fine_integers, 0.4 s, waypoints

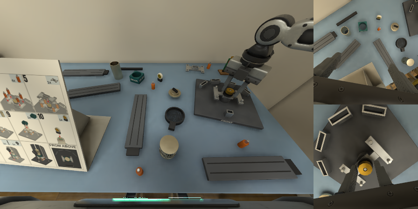R 439 -304 71, 0 0 -100, -74 -68 0, 39. L 464 197 361, 18 -18 -97, -71 -70 0, 110. Base. Head 0 50. Camera 117 0 364, 64 0 -77, 0 -100 0
43888,-30448,7113,28728,-12652,4,3895,46370,19688,36119,27893,-11644,3692,11000,0,0,0,9,8717

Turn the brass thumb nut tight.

43915,-30452,7126,30275,-8301,10,3895,46381,19708,36132,27893,-11642,3691,11000,-14,0,2,7,8717
